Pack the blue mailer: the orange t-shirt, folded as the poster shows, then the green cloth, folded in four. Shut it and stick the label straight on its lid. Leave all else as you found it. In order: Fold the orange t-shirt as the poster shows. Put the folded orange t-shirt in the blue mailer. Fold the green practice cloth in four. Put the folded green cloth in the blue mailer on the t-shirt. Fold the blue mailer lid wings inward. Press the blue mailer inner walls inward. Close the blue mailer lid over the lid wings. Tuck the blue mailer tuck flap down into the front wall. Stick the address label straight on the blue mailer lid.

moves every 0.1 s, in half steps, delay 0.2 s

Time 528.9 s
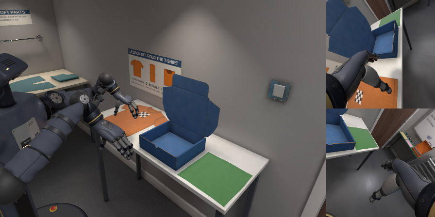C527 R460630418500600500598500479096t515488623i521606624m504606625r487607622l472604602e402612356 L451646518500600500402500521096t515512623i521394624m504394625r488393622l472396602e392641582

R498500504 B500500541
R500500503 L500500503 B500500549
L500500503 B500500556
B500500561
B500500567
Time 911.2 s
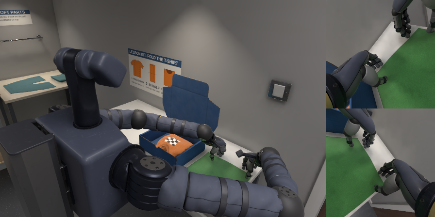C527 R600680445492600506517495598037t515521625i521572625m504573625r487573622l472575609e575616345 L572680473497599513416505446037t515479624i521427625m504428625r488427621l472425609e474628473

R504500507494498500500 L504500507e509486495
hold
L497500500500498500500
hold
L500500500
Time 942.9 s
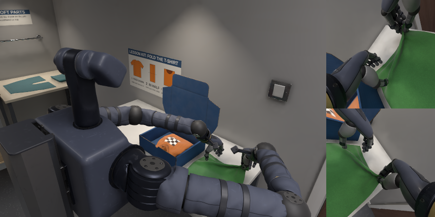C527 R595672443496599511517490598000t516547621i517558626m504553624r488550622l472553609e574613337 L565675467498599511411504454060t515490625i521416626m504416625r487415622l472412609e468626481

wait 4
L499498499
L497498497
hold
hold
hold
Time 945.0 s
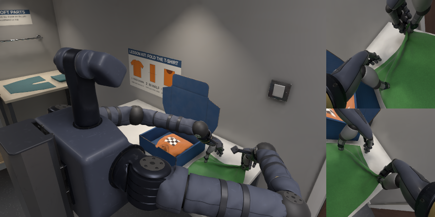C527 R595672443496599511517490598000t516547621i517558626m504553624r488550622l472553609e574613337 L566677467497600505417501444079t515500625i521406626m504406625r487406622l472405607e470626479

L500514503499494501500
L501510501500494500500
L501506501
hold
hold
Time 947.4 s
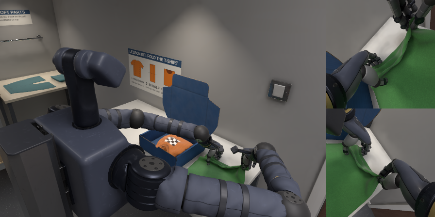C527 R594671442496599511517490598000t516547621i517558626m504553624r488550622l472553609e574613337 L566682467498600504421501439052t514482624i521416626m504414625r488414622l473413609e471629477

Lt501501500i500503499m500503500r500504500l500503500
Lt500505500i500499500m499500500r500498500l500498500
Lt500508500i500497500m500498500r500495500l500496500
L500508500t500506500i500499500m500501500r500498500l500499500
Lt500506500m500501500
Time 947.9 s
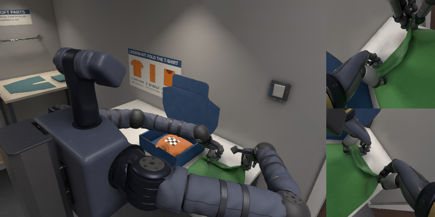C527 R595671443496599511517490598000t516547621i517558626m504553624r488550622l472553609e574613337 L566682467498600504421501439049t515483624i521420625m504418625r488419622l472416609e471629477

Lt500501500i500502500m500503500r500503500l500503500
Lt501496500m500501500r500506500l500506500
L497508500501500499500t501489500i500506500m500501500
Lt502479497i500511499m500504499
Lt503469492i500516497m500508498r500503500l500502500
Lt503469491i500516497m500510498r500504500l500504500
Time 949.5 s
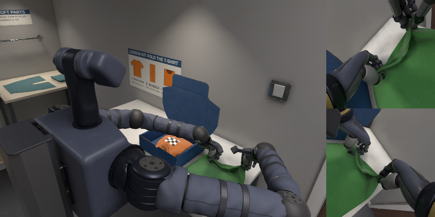C527 R595671443496599511517490598000t516547621i517558626m504553624r488550622l472553609e574613337 L566682467500600505421503439016t516466622i521436624m504433625r488433622l472431609e470630477

L499510501501500499500t503474488i499514495m500508497
L500508503t503475488i499514495m500508497r500502500l501502500
L499506501501500499500
L499508501i500512496r500502500l500502500
L499508501501500499500t503482491i500513496m500503499r500502500l500502500
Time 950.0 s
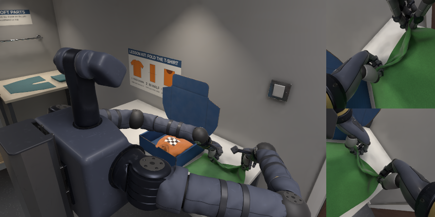C527 R595672443496599511517490598000t516547621i517558626m504553624r488550622l472553609e574613337 L566683467501600506421505439000t515454619i520440623m504439622r488438622l472436609e470630477

Lm500504500
Lt503482491i500514496r500502500
L499510501501500501500t503481490i499515495m501504499l500502500
Lt503480490m501505498r499502500l500502500
Li499516495r499502500l500502500
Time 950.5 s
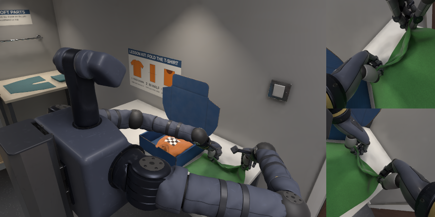C527 R594671443496599511517490598000t516547621i517558626m504553624r488550622l472553609e574613337 L566683467503600508421507440000t516453619i521441624m504441623r488440622l473438609e469630478

Lr500502500
L500510503t504479489i499516494l500501500
Li499517494m500505499r500501500l500502500
Lr500501500
Li499517493
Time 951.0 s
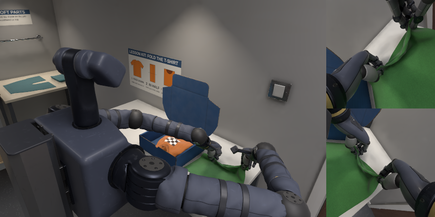C527 R594671442496599511517490598000t516547621i517558626m504553624r488550622l472553609e574613337 L566682467503600508421507440000t516453620i521441625m504442623r487443622l472441609e469630478

Lt503478488i498517493m500506498r500502500l500501500
hold
hold
Lt504477488i499518493l500501500
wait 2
Lm501506497
Lr500501500
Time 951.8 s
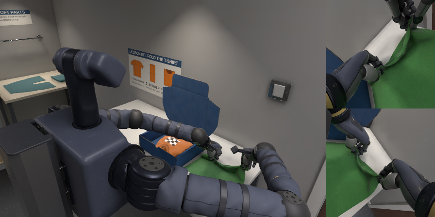C527 R594671442496599511517490598000t516547621i517558626m504553624r488550622l472553609e574613337 L566682467503600508420507440000t515452621i521441625m504443624r487446622l472443609e469630478

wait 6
L500510503t503480490i499517494
L500508503t503483492i499515494m500505498
Lt502490496i500512496m500503499r500499500l500499500
L500506503t501504501i500504498m500499500r500494500l500495500
L500504503498500504500t500514503i500498500m500496501r500492500l500493500
Lt500516503m500496501l500494500
L500500500t500517503i500493501m500494501r500494500l500494500
Lt500514502
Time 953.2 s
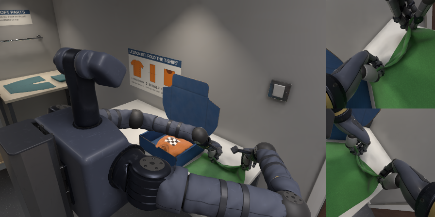C527 R595672443496599511517490598000t516547621i517558626m504553624r488550622l472553609e574613337 L566682467501600507420505440006t515461623i521441625m504439625r487439622l472437609e470630477

L499500501t500515501i500494500m500495500r500495500l500495500
L499500501t500513501i500497500
L500500500500502503500t499513501i500496500m500496500r500495500l500495500
L500500500t499511500i500496500m500495500r500495500l500495500
L500498500t500509500i500496500l500495500
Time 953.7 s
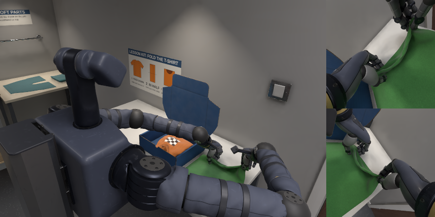C527 R595672443496599511517490598000t516547621i517558626m504553624r488550622l472553609e574613337 L566682468500600507420504440031t515479624i521433625m504433625r487432622l472431609e470629477

L500498500500502500500t500507499i500496500m500495500r500496500l500495500
Lt500499500i500496500r500496500
L500496500499502501500t500497500i500495500m500495500r500495500l501495500
L500496500499502501500t500496500
L501496501500502500500i500497500m500497500r500497500l500497500
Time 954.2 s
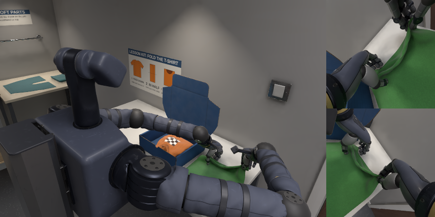C527 R595672443496599511517490598000t516547621i517558626m504553624r488550622l472553609e574613337 L566681467499600507419503441045t515485624i521426625m504426625r487425622l472423609e470629477

L499494501m500498500
L499492501t500501500i500498500m500498500r500498500l500498500
L499490499
L500488497t500502500i500498500m500498500r500498500l500498500
L500484497
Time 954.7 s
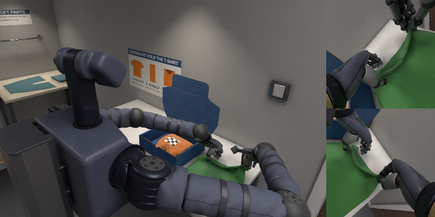C527 R595672443496599511517490598000t516547621i517558626m504553624r488550622l472553609e574613337 L566679468499600507418503442047t515484624i521422625m504422625r487422622l473420609e470628478

L499482499t500502500i500498500m500498500r500498500l500498500
L499482499e498484507
L499482499e501478507
hold
L500496500
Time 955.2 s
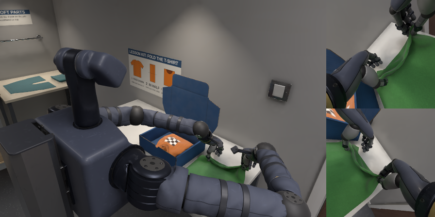C527 R595672443496599511517490598000t516547621i517558626m504553624r488550622l472553609e574613337 L566675467499600507418503442052t515486624i521420625m504420625r487420622l472417609e470625479

hold
hold
R499496501500502500500
R500490503501504499500
R501486504501506499500
R500486506503506500500
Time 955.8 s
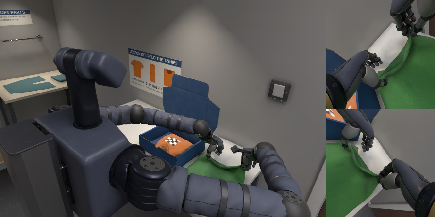C527 R595671443497599511518489598000t516547621i517558626m504553624r488550622l472553609e574613337 L566674467499600507418503442052t515486624i521420625m504420625r487420622l472417609e470624479

R500484506503506500500
R500482506503506497500
R498480507503508497500
R498480507504508499500
R498480507504506499500
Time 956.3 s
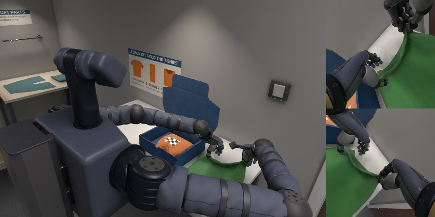C527 R595666445499599514525487596000t516547621i517558626m504553624r488550622l472553609e575612337 L566674467499600507418503442052t515486624i521420625m504420625r487420622l472417609e470624479

R498480507504506499500
R498480507504506499500
R497482506504506499500
R497484506504506499500e500490497
R498484504504506499500
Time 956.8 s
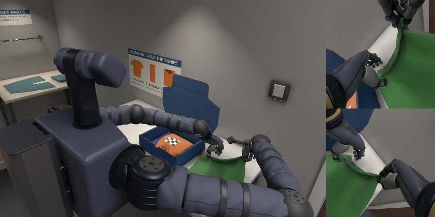C527 R594661447501598518530482594000t516547621i517558626m504553624r488550622l472553609e575611336 L566674467499600507418503442052t515486624i521420625m504420625r487420622l472417609e470624479

R498486504504504499500
R498490504503504500500
hold
hold
hold
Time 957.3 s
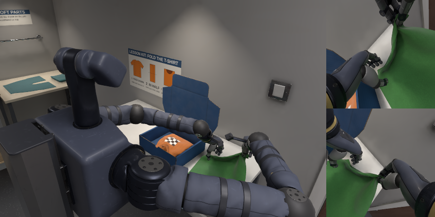C527 R594658448502598521534480592000t516547621i517558626m504553624r488550622l472553609e575609336 L566674467499600507418503442052t515486624i521420625m504420625r487420622l472417609e470624479

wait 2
R499504499 L499496501499506499500t500499500i500501500m500501500r500501500l500501500
R500508497499498499500 L499490501499510499500r500502500l500502500
R500512497497498500500 L496488501499512499500t501494500i500503500
R499514496496498501500 L496488501499516499500t500497500i500503500m500503500r500502500l500503500
R499516496496498501500 L496490501499518499500t500494500i500504500r500502500
R500518497497498503500 L496492501500518497500t500499500m500503500r500503500l500503500
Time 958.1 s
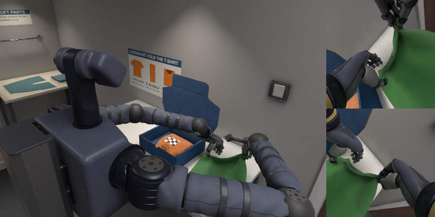C527 R594660447502598520533481593000t516547621i517558626m504553624r488550622l472553609e575610336 L566672467501600506414504449047t515484624i521422626m504421625r487421622l472419609e468624482

R500520497496498501500 L494494500499518499500t500496500i500503500m500501500
R499520496496498501500 L494496500499518499500t501491499i500505499m500503499r500503500l500503500
R499520496496498501500 L493498498499518499500t500499500i500502500m500501500
R500522497496498501500 L492500497496516501500t500494499i500504499m500503499r500503500l500503500
R502522496496500501500 L493502498496514501500t499501500i500500501m500500501
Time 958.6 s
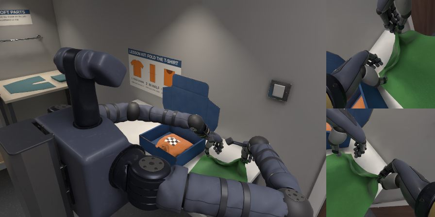C527 R594665446500599516531485594000t516547621i517558626m504553624r488550622l472553609e575611337 L565671467503600505407505465035t516476624i521428625m504425625r487425622l472423609e464624486

R502522496496500501500 L496504498497510500500t500495500i500502500m500501500l500501500
R502524496494500503500 L496502498499506501500t500504501i500499501m500502501
R502524496494500503500 Li500499500m500502500
R502524496496500501500 L500498500500500500500
R500522497496500501500
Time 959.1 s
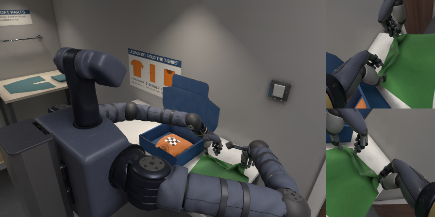C527 R594672445498599511531491595000t516547621i517558626m504553624r488550622l472553609e575613339 L563671467503600502403503474033t515475624i521429626m504427625r487427622l472425609e462624487

R499520496496500501500 L500500500
R499520496496500501500
R497518494496500501500
R495516494496500501500
R493512493496500501500
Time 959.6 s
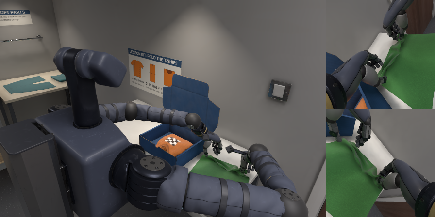C527 R594678443497600507531495595000t516547621i517558626m504553624r488550622l472553609e575615340 L563671467503600502403503474036t515479624i521428626m504428625r487427622l472425609e462624487

R493510493e501494501
R493510493497500500500
R495508494
hold
R499502499
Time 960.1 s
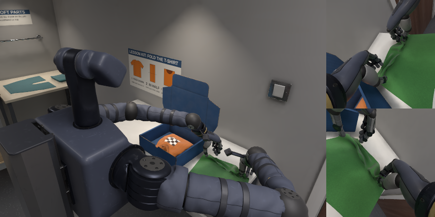C527 R593681441496600503531498595000t516547621i517558626m504553624r488550622l472553609e575614340 L563671467503600502403503474036t515479624i521428626m504428625r487427622l472425609e462624487

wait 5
R500502500
hold
hold
R500500500 L500500494500504500500r500499500
R500498500500498500500 L499500490500508500500t500501500i500499500m500499500l500499500
R500496500500496500500 L499500484499510499500
R501494499501496501500 L499500482499512499500t500502500i500498500m500498500r500499500l500498500
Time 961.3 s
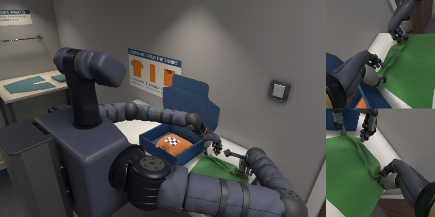C527 R592682441496600503531498595000t516547621i517558626m504553624r488550622l472553609e575614340 L563671466503600502403503476036t515479624i521428626m504428625r487427622l472425609e462624487

R501492499503496500500 L498502480500514500500m500499500r500499500e501494501
R501492501501496499500 L498502477500514500500t500502500m500499500r500498500l500498500
R500494503 L501502475499516499500i500499500m500499500
R501494501501498501500 L501504472497518500500i500499500
R500496500 L502504469499516501500t500501500m500499500r500499500
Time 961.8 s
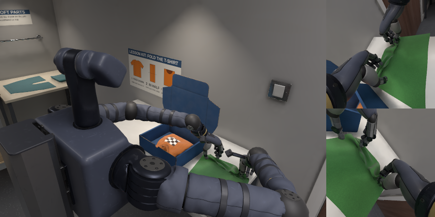C527 R593680441496600504527497596000t516547621i517558626m504553624r488550622l472553609e575614339 L563671460504600501401504488040t515481624i521426626m504426625r487425622l472423609e462624487

R500500500500498500500 L500506465500516500500t500501500i500499500m500499500l500499500
L502512460500518500500
L503516459500518503500t500501500i500499500m500499500r500499500
L503520462500516503500
L503522468500514500500
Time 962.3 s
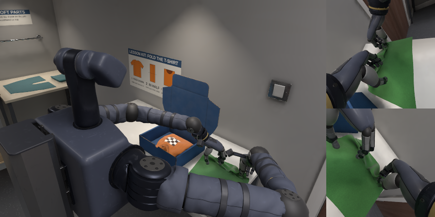C527 R593680441496600504525497597000t516547621i517558626m504553624r488550622l472553609e575614339 L564674450503600500400503505043t515482624i521424626m504424625r487424622l472422609e465626484

L501524477500512500500
L501524489500508500500
L499524496499504501500
L500522497499502501500
L501512499500502500500
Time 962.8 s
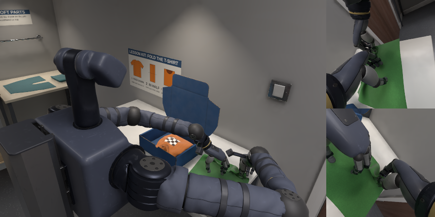C527 R593680441495600504525497597000t516547621i517558626m504553624r488550622l472553609e575614339 L564680444502600500401502516044t515482624i521424626m504424626r487423622l472422609e466629481

L497506500
R500500500 L496506498
R500500500 L493506498500500500500t501500500
L490506495500502500500t502500500
L488504492
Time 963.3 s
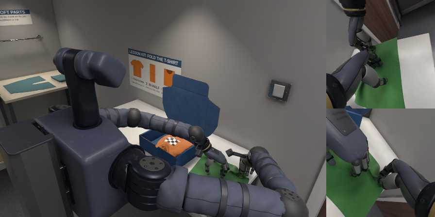C527 R593680441495600504525497597000t516547621i517558626m504553624r488550622l472553609e575614339 L564682443501600500402502518043t513482624i521424626m504424626r487423622l472422609e466630481

L486504491500504500500t503502501
L488504492
L486504491500504500500
L483506491t502502500
L483506491500504500500e491500508
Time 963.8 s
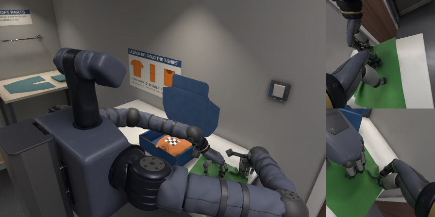C527 R593680441496600504525497597000t516547621i517558626m504553624r488550622l472553609e575614339 L561682441502600500402502520043t515481625i521424626m504424625r487423622l472422609e465631482

L482506489t502503500e491500508
L482506489500504500500e491500508
L484504488500504500500
L482504489500504500500t501503501
L482506489500504500500
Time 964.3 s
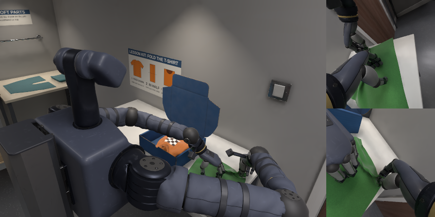C527 R593679441496600504525497597000t516547621i517558626m504553624r488550622l472553609e575614339 L557682438502600500403502524043t516482624i521424626m504424625r487423622l472422609e463630484

L481506488499504501500
L481506488499504501500t501503500
R497500497 L481506488500504500500
R495500491 L481506488500504500500
R491502487 L481506488500504500500t501502500
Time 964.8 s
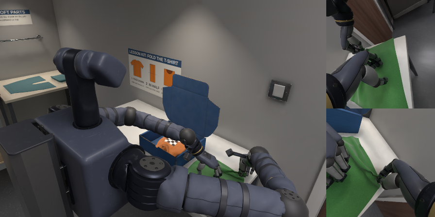C527 R593680441496600504525497597000t516547621i517558626m504553624r488550622l472553609e575614339 L553682435501600500404501528045t515483625i521424626m504424625r487423622l472422609e461631486

R488502484 L482506489500504500500
R489502485 L483506491500504500500t501501500
R491502487 L483504491500504500500
R491502487 L485504489
R491500487 L486504491499502499500
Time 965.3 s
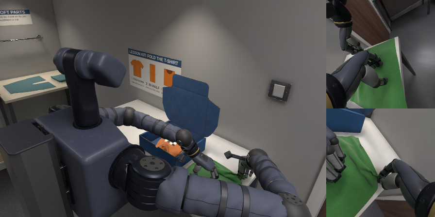C527 R590680438496600504525497597000t516547621i517558626m504553624r488550622l472553609e574614335 L548682432501600500405501532045t515483624i521424626m504424625r487423622l472422609e459631487

R492500488 L486504491499504501500t501500501
R492500491 L488504492
R492500491 L490504495500502500500
R495502491 L492504497
L493500498
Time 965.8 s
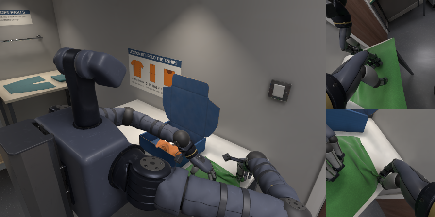C527 R588680434496600504525497597000t516547621i517558626m504553624r488550622l472553609e573613332 L545682429501600500406501535044t515483625i521424626m504424625r487423622l472422609e458632487

L496492504500496500500
L499480511499492499500t501501500
L501472513499492499500t500500499
L498468513500492500500t499499499
L498470513500490500500
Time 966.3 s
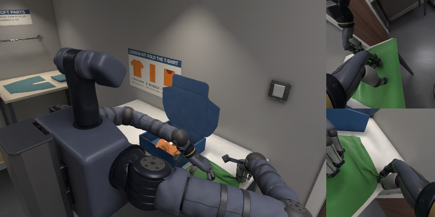C527 R587680433495600504525497597000t516547621i517558626m504553624r488550622l472553609e573613331 L544679430502600499405502532045t516484625i521424626m504424625r487423622l472422609e457631489

L501482507
L500494503
hold
hold
R497502500500502500500 L494498500500496497500t500501500l500499500
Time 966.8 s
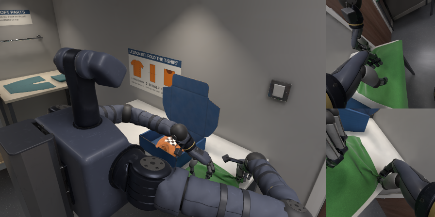C527 R587680433495600504525497597000t516547621i517558626m504553624r488550622l472553609e573613331 L544674432502600499404502527044t515482624i521424626m504424625r487423622l472422609e457629490

R497506500497506500500 L490498498499494496500i500499500m500499500r500499500
R500510500496508498500 L486498496499492496500e490502507
R499510501497508497500 L483496496500492494500t500501500l500499500e488500508
R499506501497510497500t502518491i503483493m501496498r500502500l500502500 L482496498500490492500i500499500r500499500
R500504500497510500500t500501499i503492497m500502500r500506500l500506500 L482496498500490492500t500501500m500499500l500499500
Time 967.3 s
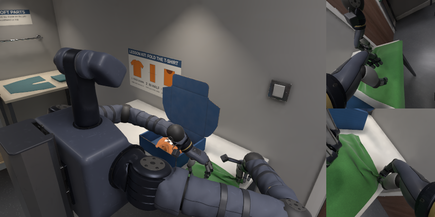C527 R587682434497600503531498595000t516547621i517558626m504553624r488550622l472553609e573614332 L541673432506600499403506522045t515483624i521423626m504423625r487423622l472421609e455629491

R501504501499510501500t499490502i503499499m500505501r500507500l500506500 L480498496499490493500
R503504503500512500500t498486503i502501500m500506502r500508500l500507500 L480498496498488491500t500502500i500499500m500498500r500499500l501498500
R501502501500512500500t498485503i502504500m500507502r500506500l500506500 L480498496499486490500t500501500m500499500
R501502501500512500500i501507501m500507502r500506500l500506500 L479498495499486490500t500502500i500498500m500499500r500498500
R501502501500512500500t499493501i500506500m500508501l500505500 L479498495498486489500
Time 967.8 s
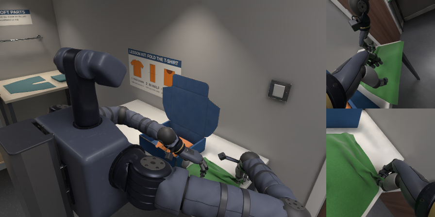C527 R587682434497600502541499591009t515535624i521559625m504558625r488560622l472561609e573614333 L536672431515599499402515510048t515485624i521422626m504421626r487421622l473419609e450634492

R503504503500510500500t500494500m500507500r500504500l500504500 L480500496499486487500i500498500m500499500r500498500l500499500
R503504503497510500500t500493500i500503500m500508500r500504500l500504500 L480500496501486489500
R503504500497512500500t500493500i500503500m500507500r500504500l500504500 L479502495499486490500t500501500m500498500l500499500
R504504502500512500500t500493500i500503500m500507500r500504500l500504500 L479504495501486489500i500499500r500499500l500499500
R504504502500510500500t500492500i500504500m500507500r500505500l500505500 L479504495504488486500t500502500i500499500r500499500l500498500
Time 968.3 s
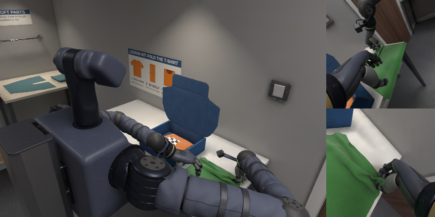C527 R588682435497600502550500586026t515526624i521566625m504568625r488566622l472568609e574615334 L531672429526597501403526497051t515486624i521420626m504420626r487419622l473417609e444642491

R501504501500506500500l500503500 L481504493502488485500i500499500l500499500e485526492
R501504501t501493499i500505500m499505500r500504500l500504500 L478508493502488485500t500502500i500498500m500499500r500498500l500499500e485528489
R501502501t501495500e501494504 L478508493504488486500e485530487
R501502501t501494500i500505500m500505501r500504500l500504500 L481510493504488486500t500502500m500498500l500499500e485532484
R503502503t500499500i500505500m500503501 L481512493502488485500e483532481
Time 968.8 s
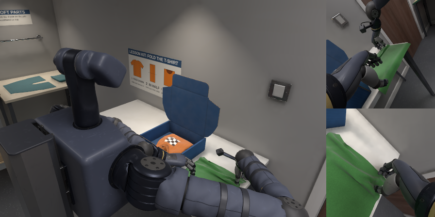C527 R589682436498600502554499584041t515517624i521571625m504576624r488572622l472574609e574615335 L525673428539592507409539486055t515488624i521418626m504418626r487417622l473416609e440650489

R503502503t500499500i500505500m500504501r500504500l500505500 L482514495502488485500i500499500r500499500l500499500e483532481
R503502503t500500501m500504501r500503500 L485514495504488486500l500499500e485530481
R503502503t500499501i500504500m500506501r500504500l500505500 L487514495504488486500t501501500i500498500m500499500r500498500l500499500e488528481
R503504503i500502500 L492516497504488486500i500499500l500499500e490524480
R501504504t500496500i500504500m500507500r500504500l500504500 L494518497502490487500
